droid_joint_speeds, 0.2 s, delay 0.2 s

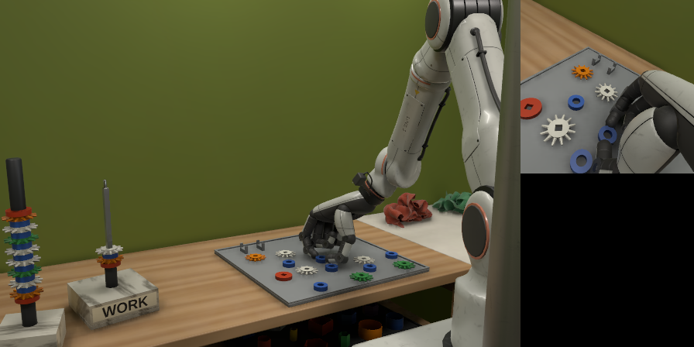R joints 22 30 111 54 47 -99, 619 -48 7, -11 33 -94, 95 30 0, 11, tips 24 42 154, 25 87 156, 9 61 100, -14 57 89, -30 56 80. Torso joints 460. Base. Camera -384 588 448, 89 -42 -19, -43 -90 -1

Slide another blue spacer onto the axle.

[0.00, -0.12, -0.02, -0.17, 0.08, 0.17, 1.00, 0.000, 0.000, 0.000, 0.000, 0.000, 0.000, 0.000, 0.007, -0.011, -0.004, 0.006, -0.004, -0.004, 0.004, -0.008, 0.000, 0.000, 0.000, 0.00]
